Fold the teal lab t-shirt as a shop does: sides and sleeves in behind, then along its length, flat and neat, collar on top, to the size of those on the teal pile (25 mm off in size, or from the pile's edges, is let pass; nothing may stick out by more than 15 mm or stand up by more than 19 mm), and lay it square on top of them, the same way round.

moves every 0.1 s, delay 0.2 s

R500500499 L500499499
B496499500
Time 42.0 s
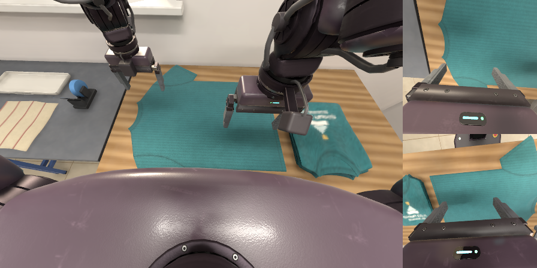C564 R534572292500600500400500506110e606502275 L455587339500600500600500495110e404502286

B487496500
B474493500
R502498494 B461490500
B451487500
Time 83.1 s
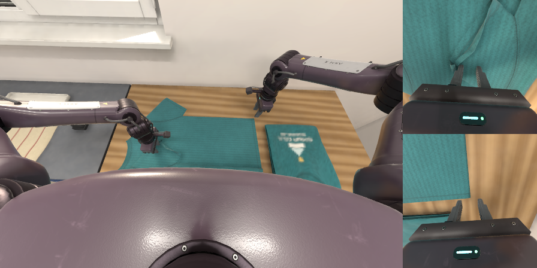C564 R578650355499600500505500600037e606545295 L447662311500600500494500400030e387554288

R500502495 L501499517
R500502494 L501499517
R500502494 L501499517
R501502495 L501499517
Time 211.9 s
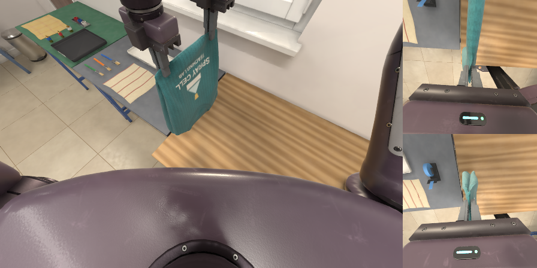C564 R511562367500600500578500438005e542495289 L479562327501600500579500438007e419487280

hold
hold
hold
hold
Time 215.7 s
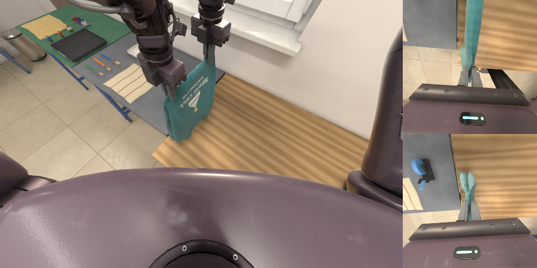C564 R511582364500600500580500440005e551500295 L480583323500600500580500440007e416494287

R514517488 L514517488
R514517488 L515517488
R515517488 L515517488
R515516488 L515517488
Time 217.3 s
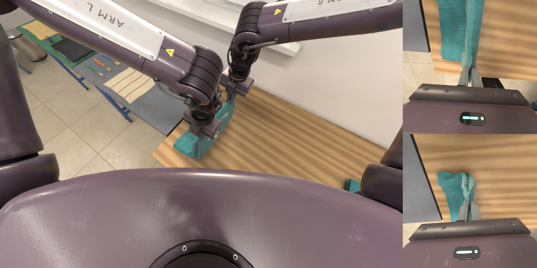C564 R535615345500600500580500440005e584512298 L505615304499600500580501440007e440506305

R513517489 L514517489
R513517489e514514499 L513517489
R513517489e515518499 L512517489
R513517489e513516499 L513517489
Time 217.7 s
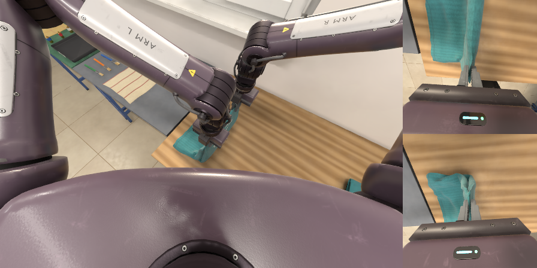C564 R541623340499600500580500440005e592517297 L511623299499600500580501440007e449511309

R513518489 L513518489e515524509
R513518488 L513518489e511531511
R512517489e512514497 L512517489e511530508
R513517489e514518496 L512517489e513527505
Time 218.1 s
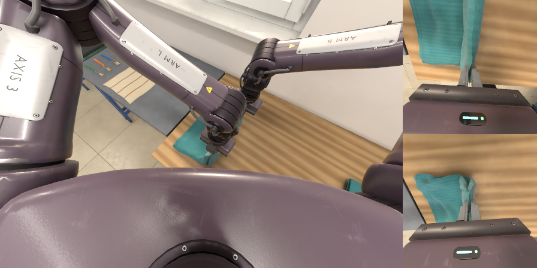C564 R548631335499600500580500440005e598524296 L517631295499600500580501440007e457518312

R514517489e513517496 L513517488e513526504
R513517489e512517495 L513517488e515524502
R512517489e512518494 L513517489e515522501
R512516489e512516494 L512517490e514522498
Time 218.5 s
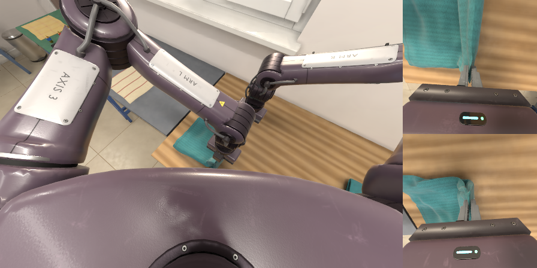C564 R554639331499600500580500440005e604530294 L523639290499600500580500440007e463531314

R513516489e511516493 L512517490e513524498
R512516489e511517492 L511516490e511527499
R511515490e511515492 L511515490e509528499
R510513491e509514492 L511514491e507528497
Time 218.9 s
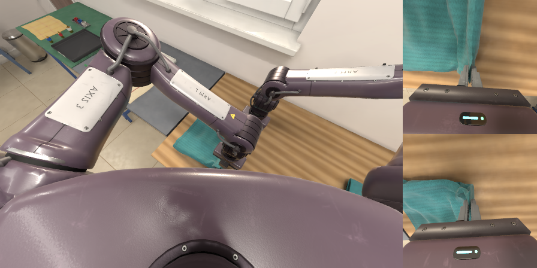C564 R559647326499600500580500440005e610537290 L529647286499600500580501440007e470541314

R510512492e509515492 L510513491e507526496
R509511492 L509511492e505522496
R508510493 L507509493e505516496
R506508494501500499500 L506508494
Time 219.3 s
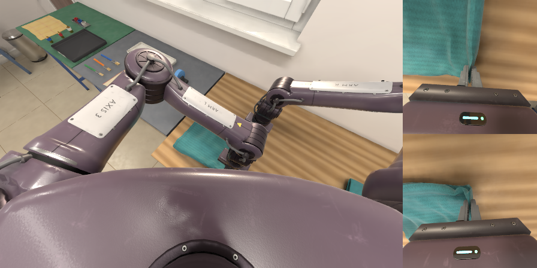C564 R564653323499600500580500440005e615544286 L533653282499600500580501440007e474553312

R505506495 L505507495
R504504496500500500500 L503504496
R502503497 L502503497e500510498
R501501498
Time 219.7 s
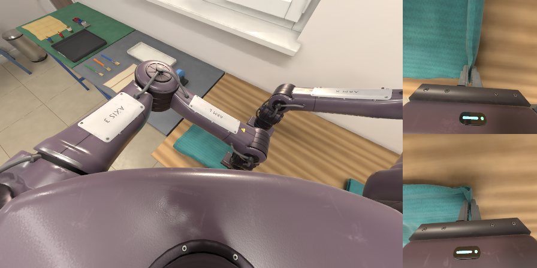C564 R567656321500600500580500440005e616546284 L536657280499600500580501440007e477558310

hold
hold
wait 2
R499499499
R497499500 L497499499
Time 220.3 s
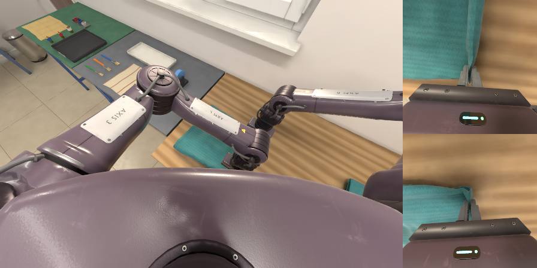C564 R568657320500600500580500440005e617546283 L537657280499600500580501440007e477560310

R496499500 L496500499
R497499500
hold
L499499499
hold
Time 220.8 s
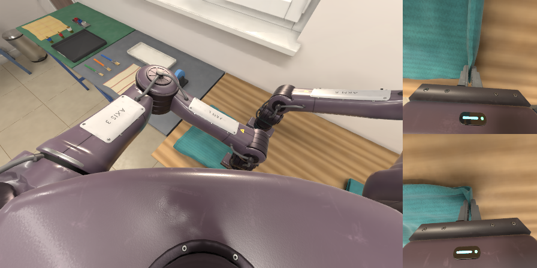C564 R567657321500600500580500440005e616546284 L536657280500600500580500440007e476560310

hold
R499499499500500499515 L499500499500500499513
R499499499500500499531 L499500499500500499529
L499499499
L499498499
hold
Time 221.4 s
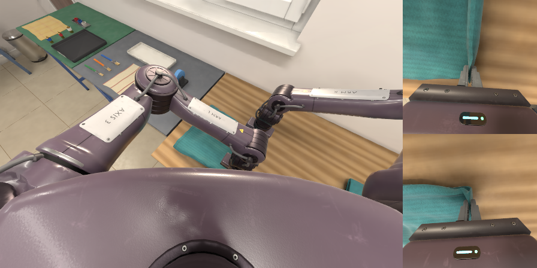C564 R567657321500600500580500440005e616546284 L536657280500600500580500440007e475561310

hold
hold
R499498499500500500508 L499499500500500500508
R499496499 L499497500
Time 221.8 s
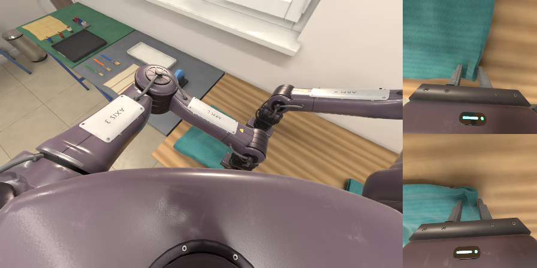C564 R567657321500600500580500440036e616546284 L536657280500600500580500440036e475560310

R499494500 L499495499
R498492500 L498492499
R497489500 L497489501
R496484501 L496484502
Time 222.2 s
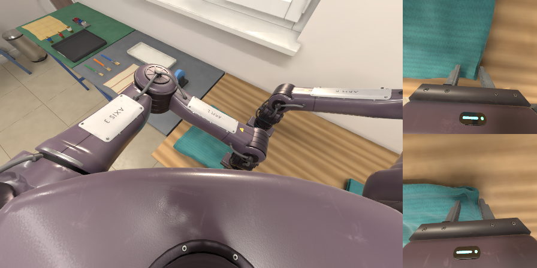C564 R567656321500600500580500440044e616546284 L536656280500600500580500440044e475560310

R494479502 L494480502
R492481504 L491482504
R489487507 L489487506
R487494509 L486493507
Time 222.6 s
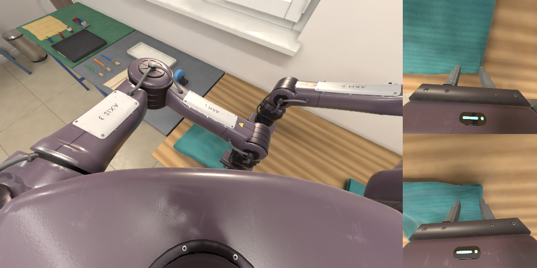C564 R565649322500600500580500440044e617543283 L535649281500600500580500440044e473557312

R485498512 L482497509
R483499515 L479499510
R481499517 L476500510e477493506
R479499519 L473500511
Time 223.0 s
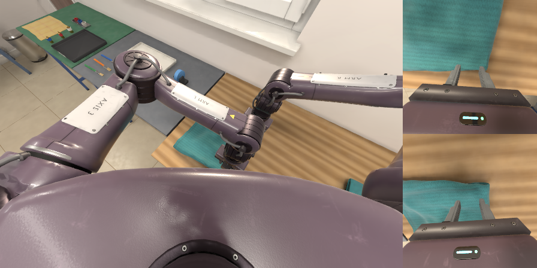C564 R560646326500600500580500440044e613542288 L529646285500600500580500440044e466554315

R478499521 L472499512
R477499523 L470499513
R476499524e471501519 L468500513
R476499524e469501518 L468500513
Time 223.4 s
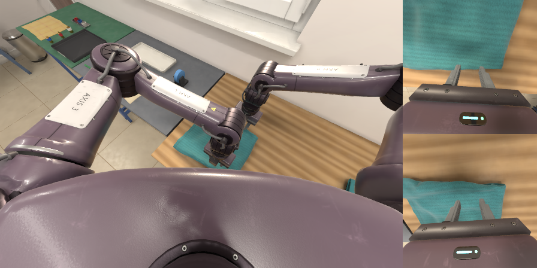C564 R552646335500600500580500440044e604543296 L518646290500600500580500440044e455552317

R475499524e471503516 L468499514
R475499523e469503515 L468499515
R475499523 L468500515
R474499522 L470500515
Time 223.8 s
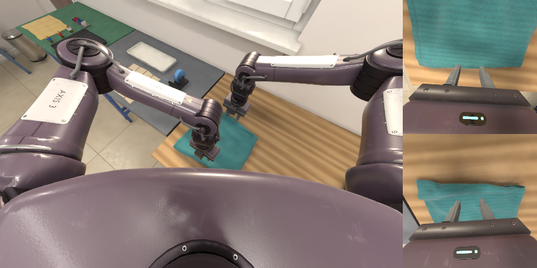C564 R542646346500600500580499440044e592543303 L504645297500600500580500440044e440550317

R475500520 L471500516
R476499519 L473500516
R476500517 L475501516e475494492
R478503516 L477503515e479495492
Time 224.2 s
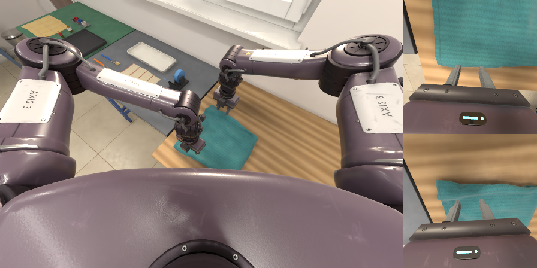C564 R531646357500600500580499440044e578545309 L491646304500600500580500440044e425548314

R480505514 L479505514e481499492
R482506512 L482506513e485499492
R485506510 L485506511e488501494
R490504507 L489504508e492501496
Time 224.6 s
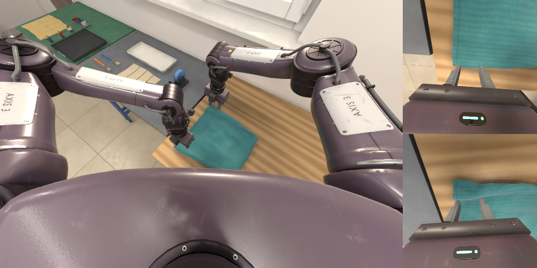C564 R521648364501600500580499440044e564548311 L481648311501600500580499440044e415546310

R493501504 L493502504
R497500501
L500500500
hold
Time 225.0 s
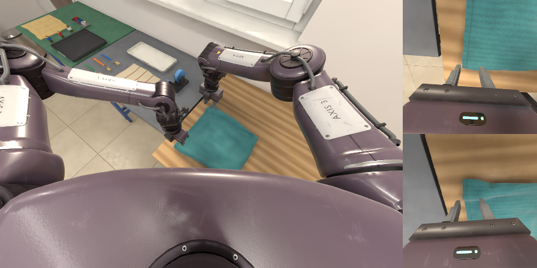C564 R516650368501600500580499440044e554551311 L476650315501600500580499440044e411546308

L501499499
hold
hold
R502499498 L501499499
R503499497 L502499499
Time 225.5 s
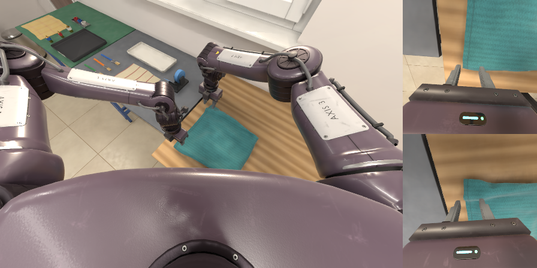C564 R515650369500600500580500440044e554551311 L476650316500600500580500440044e411546308

hold
hold
hold
R502502499 L501502498
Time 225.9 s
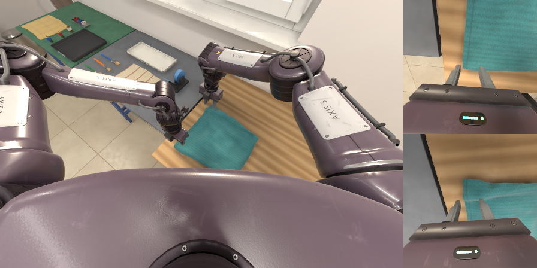C564 R516650368500600500580500440044e555551311 L476650316500600500580500440044e411546308

R503505499 L501505498
R504508499 L501508498
R505510499500500500497 L501509498
R506511499500500500497 L502510497
R506510500 L502511497500500500497
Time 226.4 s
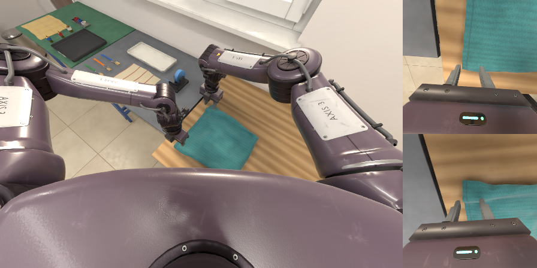C564 R517652369500600500580500440044e554553311 L476652315500600500580500440044e412548309

R505510500 L501511498
R505511499 L501511498
R506511499 L501511497
R506509500 L501510497
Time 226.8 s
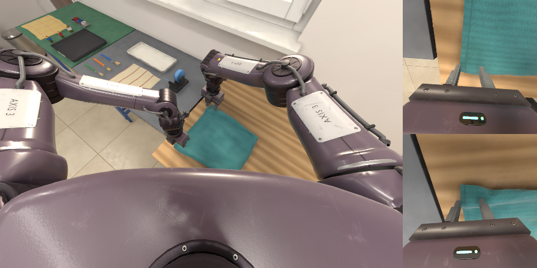C564 R519657369500600500580500440041e553556310 L476657315500600500580500440044e413551309

R505508499500499501497 L501508498
R504506499 L501505499
L501503499
hold
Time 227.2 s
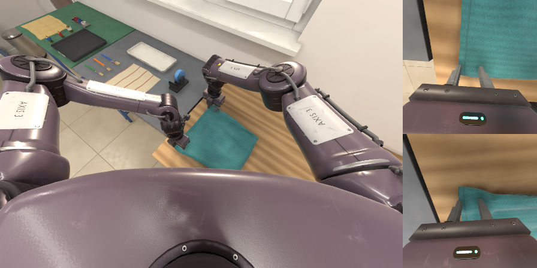C564 R520662370500600500580500440038e552559310 L476662314500600500580500440041e414554309

hold
hold
R501500498500501500503
R501501498 L500500499
L500501499
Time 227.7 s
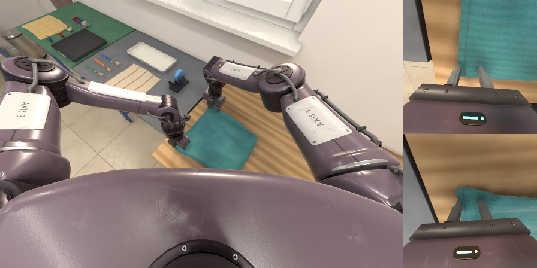C564 R521663370500600500580500440038e552560310 L477663314500600500580500440041e414554310

R501501498
R501501498501499500497 L501501499
L501501499
R501501498500500500500 L500501499
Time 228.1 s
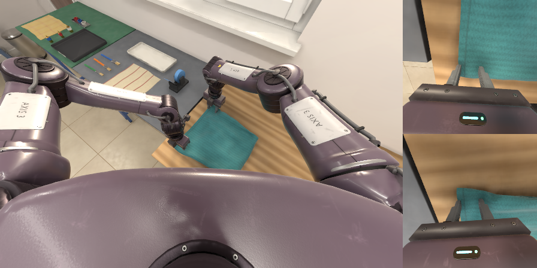C564 R521663370500600500580500440041e551561310 L476663314500600500580500440041e414554309

R501502498500500500496 L500502499
R501501497500500500500
R501501497500500500503
hold
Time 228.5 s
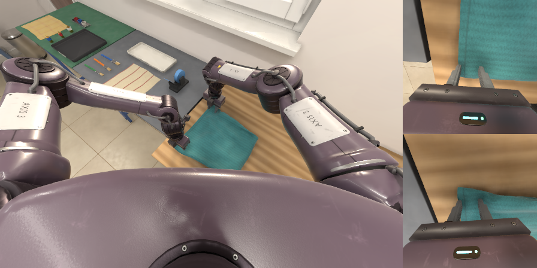C564 R521664371500600500580500440037e551561310 L477663314501600500580499440041e414555310

hold
R501501498
hold
hold
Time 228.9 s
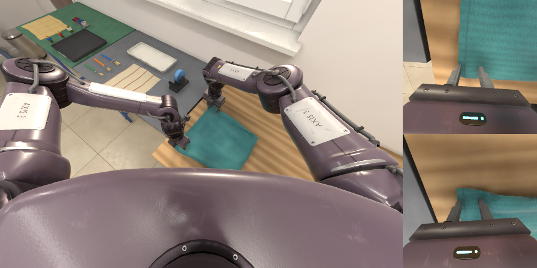C564 R521663370500600500580500440040e551561310 L477663314501600500580499440041e414555310

hold
R501502497499500499500 L500501499500500500500
R502502497498500498500 L501502499499500499500
R502501497498500497500 L501502498498500498500
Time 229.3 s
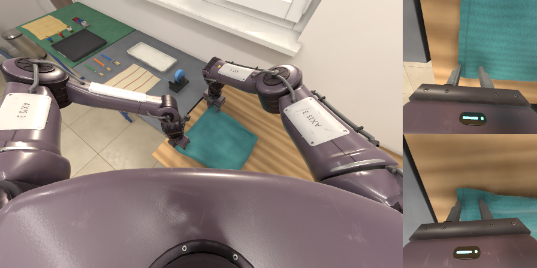C564 R521664371500600500580500440040e551561310 L477663314501600500580499440041e414555310

L501501498498500497500
R502502497499500498500
L501502499
hold
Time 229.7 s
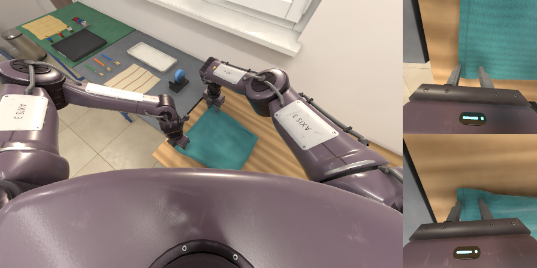C564 R521663371503600497580496440040e545563309 L477664314504600497580495440041e412555309

R502502496500500500495 L501502499500500500494
hold
hold
hold
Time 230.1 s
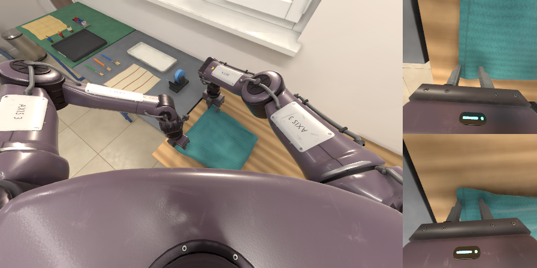C564 R521663371504600497580495440040e543564308 L477664314505600497580495440041e412555309

hold
hold
R503501496500501500494 L500502499500500501494
hold
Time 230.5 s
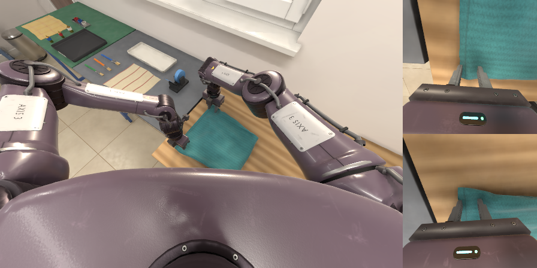C564 R521663371504600497580495440035e543563308 L477664314505600497580495440035e412555309

R503501496500500499493 L500502499500500500494
hold
R502502496499500500494 L500502499500500500493
L500502499
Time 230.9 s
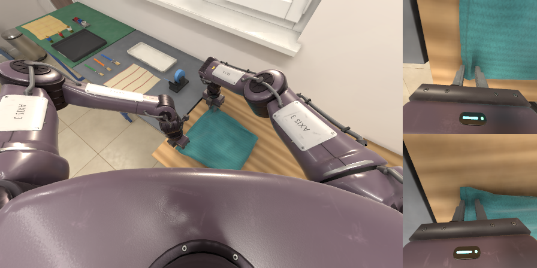C564 R521663371504600497580495440023e544563308 L477664314505600497580494440024e411555308

R502501497500500500491 L500502499500500501491
R502501497500500499492 L500502499500500501491
R502501497500500499495
R502501496500500500500
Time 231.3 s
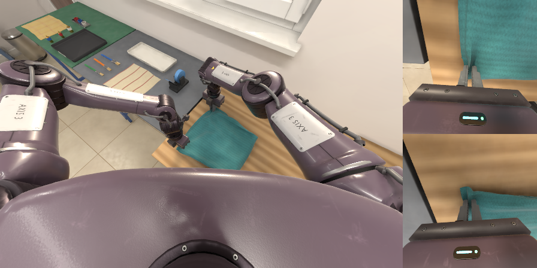C564 R521663371504600497580495440007e543564308 L477664314504600497580495440008e412555309

hold
R502502497
L500501499
hold
